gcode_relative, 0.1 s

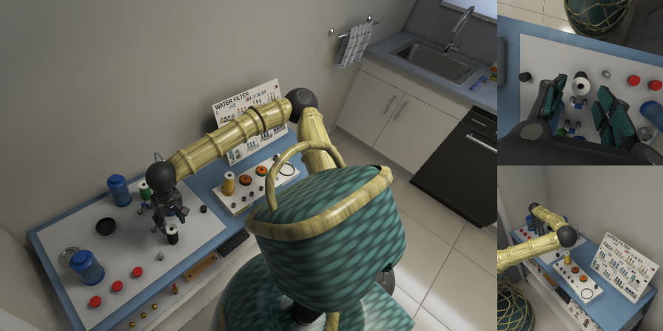R 510 125 151, 0 -1 -100, -21 98 -1, 56. Camera -1 203 986, 56 -39 -73, -46 -88 11

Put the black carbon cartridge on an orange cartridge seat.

G91 G1 X-0.2 Y0.0 Z-1.4
